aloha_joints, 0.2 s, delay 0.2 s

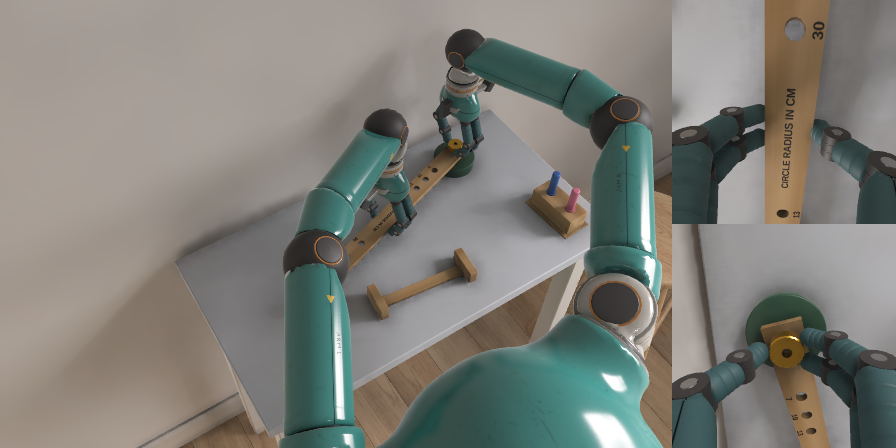R joints 118 77 -84 72 102 -89 -164, 611 -380 62, -1 0 -100, -100 -8 1, 25, tips 0 -22 146, 12 21 147, -12 21 147. L joints 137 5 -99 39 -60 84 75, 542 -163 40, -4 1 -100, 96 28 -4, 32, tips 0 29 145, 12 -21 146, -12 -21 146. Torso joints 324. Base. Camera -128 320 1138, 52 -29 -80, -54 -84 -5
[2.396, 0.095, -1.728, 0.685, -1.055, 1.471, 1.313, 0.26, 0.000, 0.029, 0.145, 0.012, -0.021, 0.146, -0.012, -0.021, 0.146, 2.061, 1.346, -1.471, 1.254, 1.779, -1.545, -2.860, 0.20, 0.000, -0.022, 0.146, 0.012, 0.021, 0.147, -0.012, 0.021, 0.147, 0.324, 0.000, 0.000, 0.000]

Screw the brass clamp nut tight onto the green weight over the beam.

[2.397, 0.095, -1.727, 0.683, -1.054, 1.473, 1.312, 0.14, 0.000, 0.010, 0.140, 0.012, -0.005, 0.140, -0.012, -0.007, 0.142, 2.068, 1.349, -1.478, 1.261, 1.776, -1.544, -2.284, 0.05, 0.000, -0.008, 0.140, 0.012, 0.010, 0.144, -0.012, 0.010, 0.143, 0.324, 0.000, 0.000, 0.000]
